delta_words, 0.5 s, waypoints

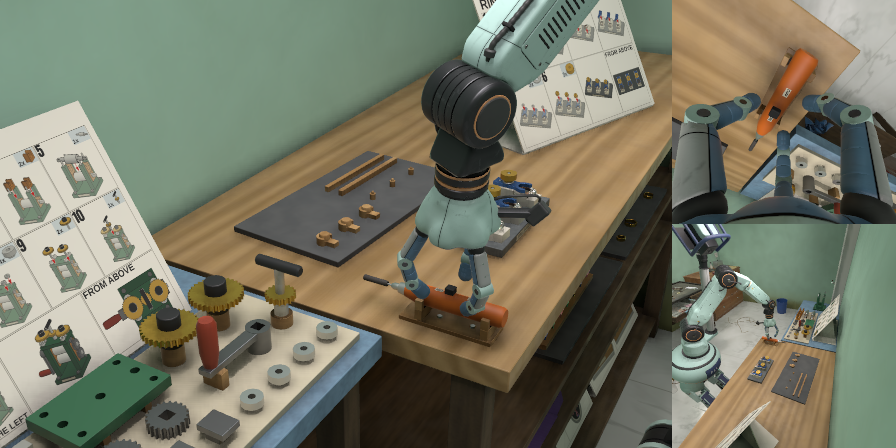R 129 523 840, -1 99 15, -55 13 -83, 54, tips 0 -38 146, 28 16 146, -29 16 146. Base. Camera 584, -1 46 89, 100 2 0

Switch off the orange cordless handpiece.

R left 12 up 26 away 42 tipnear 9 ccw 1 close 2t500504500i501501500m500501500 B500500500
